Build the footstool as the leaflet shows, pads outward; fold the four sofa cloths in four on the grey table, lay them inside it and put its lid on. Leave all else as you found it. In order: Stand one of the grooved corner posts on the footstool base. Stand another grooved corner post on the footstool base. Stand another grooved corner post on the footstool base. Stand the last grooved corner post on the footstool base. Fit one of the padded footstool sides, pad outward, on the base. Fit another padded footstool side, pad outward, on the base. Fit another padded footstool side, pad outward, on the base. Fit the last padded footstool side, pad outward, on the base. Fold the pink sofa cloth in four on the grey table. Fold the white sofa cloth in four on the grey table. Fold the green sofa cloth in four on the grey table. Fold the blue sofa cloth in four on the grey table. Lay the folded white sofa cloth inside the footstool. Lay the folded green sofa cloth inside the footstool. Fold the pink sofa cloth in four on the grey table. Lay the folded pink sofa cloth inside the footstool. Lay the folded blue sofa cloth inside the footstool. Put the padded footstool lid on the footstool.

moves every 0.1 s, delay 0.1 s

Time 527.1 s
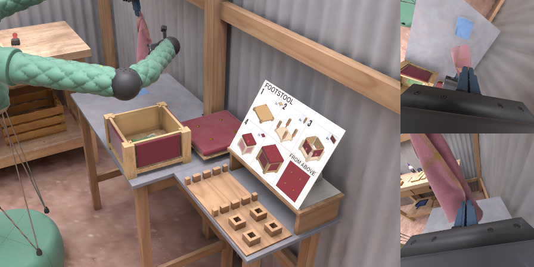C532 R438697774452537580586500551002e427662608 L424659781511599507569488571001e311636839

R510503488490498494500e502478509 L505511501500503501500
R511503487489499493500e502480510 L505512501500504501500
R511504487489499493500e502481512 L505513501499504501500
R511503486489499493500e501482511 L505512502499503501500e508507495
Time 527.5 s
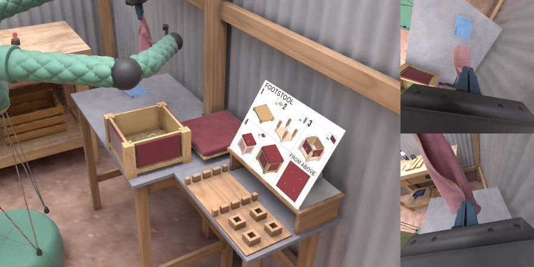C532 R443699768455552573585500553002e428651608 L427665782509599505573490568001e313639838

R510502486489498493500 L504512502500503501500
R510501486490499493500 L504512501500503501500
R509502485490499493500 L504514501499503501500
R510501484489499493500 L504513501499503501500
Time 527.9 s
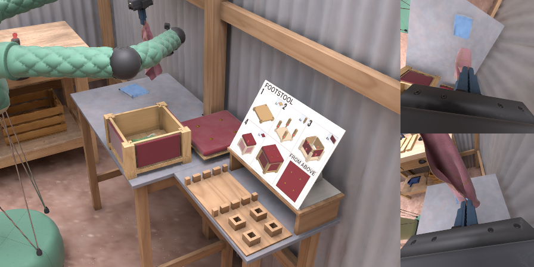C532 R448700762459566563584499554002e428642609 L429671782507600504576492565001e314641837

R510500485489499493500 L504513502500503501500
R510500486490499493500 L504513501500503501500
R510500486490499493500 L503513501499503501500
R509499486490499493500 L503513501
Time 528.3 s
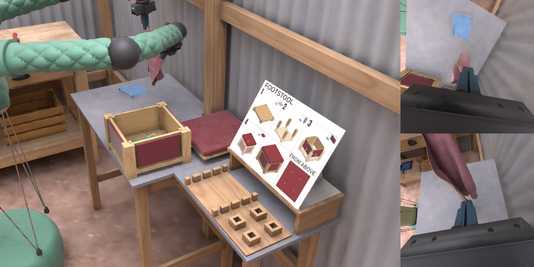C532 R453701756466578552583499556002e427633610 L432677783506600503579494561001e316644836

R507498487489499493500 L503513501500502501500
R506497487489499493500 L504513501500503501500
R506496488489499493500 L504514501499503501500
R506497489490499493500 L503514502499502501500
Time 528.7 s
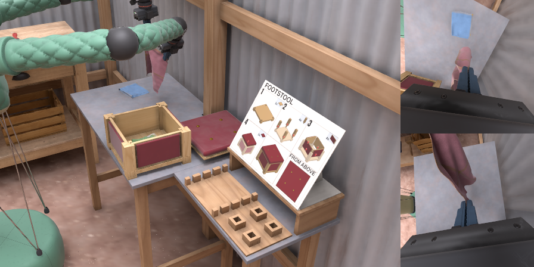C532 R457701750473588539582500557002e426625612 L434684783504600502581495559001e317647835

R506497489490499492500 L503514502500502501500
R506497489490499492500 L503514501500503501500
R505497491490499493500 L503513500
R504498493490499493500 L503512501499502500500
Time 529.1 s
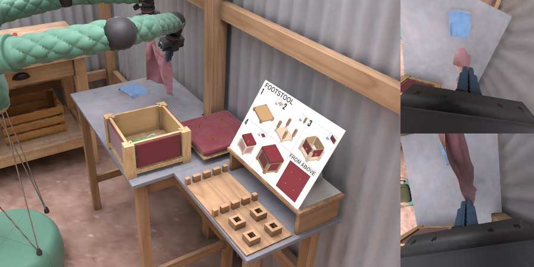C532 R460701745483595525581499558002e425618615 L436691784502600502583497556001e319650834

R503499494490498493500 L503513501499503500500
R503499494489499493500e498490528 L503514501499503501500
R503499495490499492500e497488528 L503514501
R502499495491499493500e498493525 L502511501500502501500
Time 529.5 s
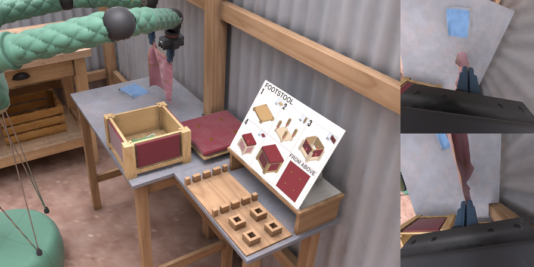C532 R462701743492599511581500559002e423611622 L438697784501600500585499553001e320653832

R501499496493499494500 L501509501
R501498497495499496500 L501506501500501500500
R500498498496499497500 L500504500
R500498499 L499501500500501500500
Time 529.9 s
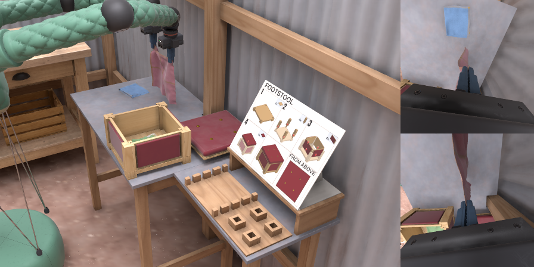C532 R463701741500600501580500560002e422607625 L439701784501600500586499552001e321655832

L499499500
hold
hold
hold
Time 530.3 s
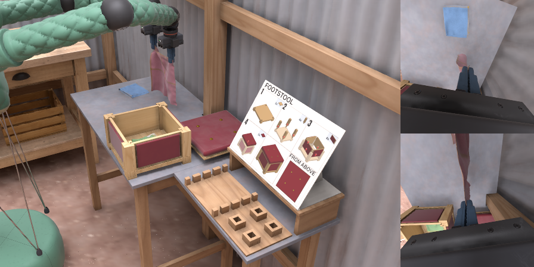C532 R464701741500600500580500561002e422607626 L439701784500600500586499551001e321655832

hold
hold
hold
hold
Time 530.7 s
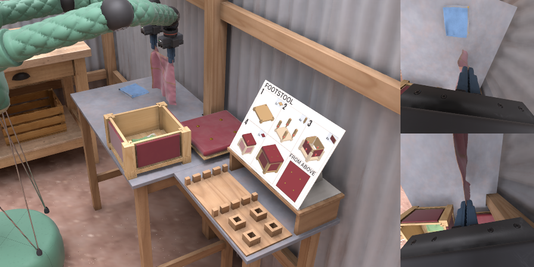C532 R464701741500600500580500561002e422607626 L439701784500600500586499551001e321655832

hold
hold
hold
hold
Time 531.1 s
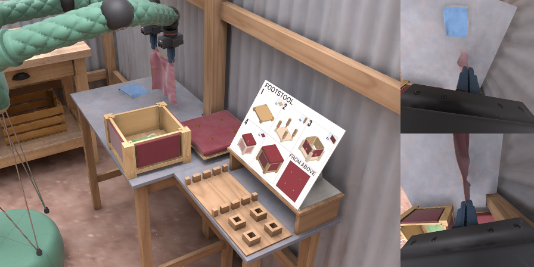C532 R464701741500600500580500561002e422607626 L439701784500600500586499551001e321655832

hold
hold
hold
hold
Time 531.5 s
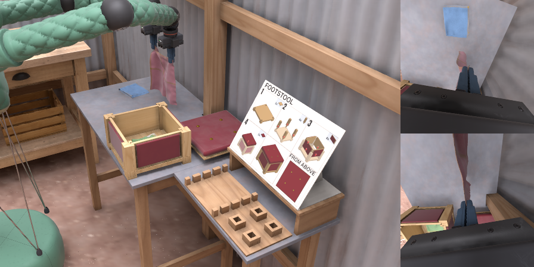C532 R464701741500600500580500561002e422607626 L439701784500600500586499551001e321655832

hold
hold
hold
hold
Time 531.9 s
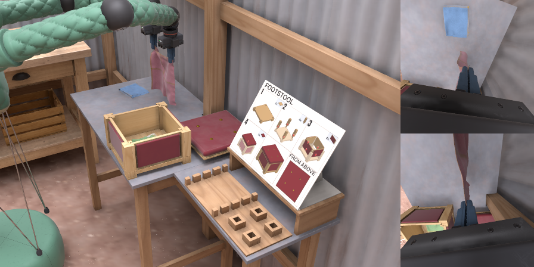C532 R464701741500600500580500561002e422607626 L439701784500600500586499551001e321655832

hold
hold
hold
hold
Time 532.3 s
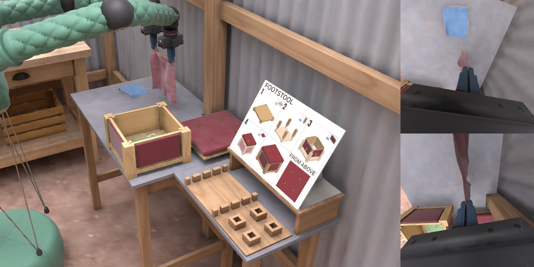C532 R464701741500600500580500561002e422607626 L439701784500600500586499551001e321655832

hold
hold
hold
hold
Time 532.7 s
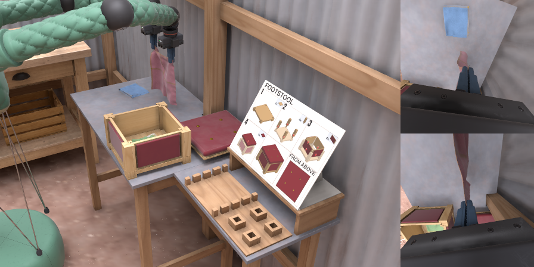C532 R464701741500600500580500561002e422607626 L439701784500600500586499551001e321655832

hold
hold
hold
R500501501 L500501501
R503503502 L502504503
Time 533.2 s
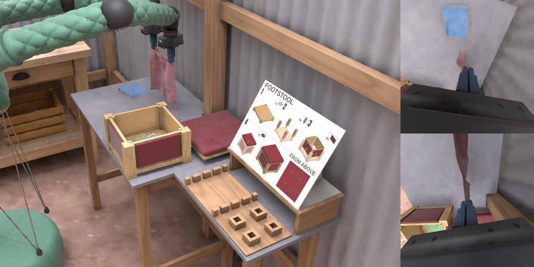C532 R464701741500600500580500561002e422607626 L439701784500600500586499551001e321655832

R506507503500499500500 L505507505499500500500
R508510503500498500500 L507510506
R507513503500498500500 L506514506
R504514501500498499500 L503515504501500499500
